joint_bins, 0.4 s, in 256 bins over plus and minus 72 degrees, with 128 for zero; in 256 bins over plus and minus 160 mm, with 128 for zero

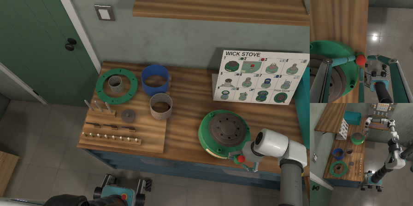R joints 105 100 -118 83 -91 76 11, 328 -660 947, 0 0 -100, -89 46 0, 45, tips 0 -29 200, 25 14 200, -24 14 200. Torso joints 461. Base. Camera 109 -331 1893, 44 10 -89, 14 -99 -4

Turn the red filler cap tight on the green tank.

128 127 128 125 129 128 126 65 128 128 128 128 128 128 128 128 128 128 128 128 128
